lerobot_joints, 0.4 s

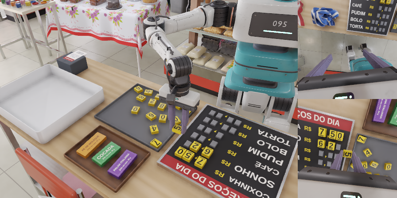R joints 89 47 -90 86 90 -90 50, 522 -278 919, 0 0 -100, -19 -98 0, 35. L joints 130 45 -82 122 -45 103 -95, 266 158 1159, 0 0 -100, 0 -100 0, 128. Torso joints 358. Base. Camera 1171 -112 1573, -73 -31 -61, -36 93 -5
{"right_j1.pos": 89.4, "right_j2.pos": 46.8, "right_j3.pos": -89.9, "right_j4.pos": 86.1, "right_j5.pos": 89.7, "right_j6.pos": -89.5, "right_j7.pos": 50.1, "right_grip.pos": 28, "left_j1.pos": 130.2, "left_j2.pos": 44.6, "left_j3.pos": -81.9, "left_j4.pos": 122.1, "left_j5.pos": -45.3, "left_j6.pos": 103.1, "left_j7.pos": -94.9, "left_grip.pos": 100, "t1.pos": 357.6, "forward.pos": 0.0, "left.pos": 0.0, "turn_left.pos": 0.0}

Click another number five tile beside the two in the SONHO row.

{"right_j1.pos": 89.6, "right_j2.pos": 43.3, "right_j3.pos": -90.4, "right_j4.pos": 83.7, "right_j5.pos": 90.0, "right_j6.pos": -89.2, "right_j7.pos": 14.1, "right_grip.pos": 20, "left_j1.pos": 130.1, "left_j2.pos": 44.6, "left_j3.pos": -82.0, "left_j4.pos": 122.3, "left_j5.pos": -45.4, "left_j6.pos": 102.9, "left_j7.pos": -94.9, "left_grip.pos": 100, "t1.pos": 358.7, "forward.pos": 0.0, "left.pos": 0.0, "turn_left.pos": 0.0}
